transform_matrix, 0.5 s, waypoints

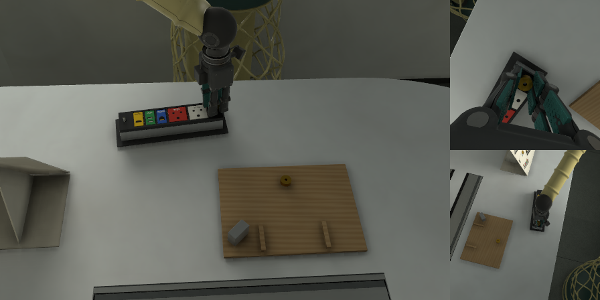R 629 -245 70, 0 -1 -100, 99 15 0, 22. Base. Camera 1429 -487 969, -58 20 -79, 29 96 2
matrix: -0.149 0.989 0.003 0.629 0.989 0.149 -0.005 -0.245 -0.006 0.002 -1.000 0.070; gripper: 0.022
base: 0.000 0.000 0.000

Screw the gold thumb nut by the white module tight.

matrix: 0.792 0.610 0.003 0.629 0.610 -0.792 -0.003 -0.245 0.001 0.004 -1.000 0.071; gripper: 0.012
